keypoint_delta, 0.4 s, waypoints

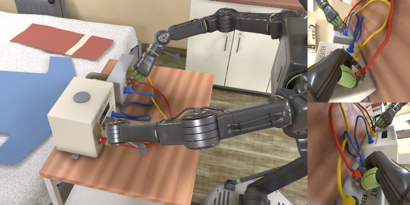R -74 912 1175, -53 84 12, -22 0 -97, 5, tips 16 34 124, 16 62 125, 7 45 62, -10 43 56, -22 42 51. L -164 910 820, -50 85 16, -28 2 -96, 5, tips 16 -32 124, 16 -60 125, 7 -45 63, -10 -43 56, -22 -42 51. Base. Camera 1809, 0 66 75, 100 0 0

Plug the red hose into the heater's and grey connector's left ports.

R489499509498501492501501501t504534483i507467483m500499501r500499500l501499501 L485499498502500505500500495t504466483i507534481m500500501r500501500l500500500 B500500500
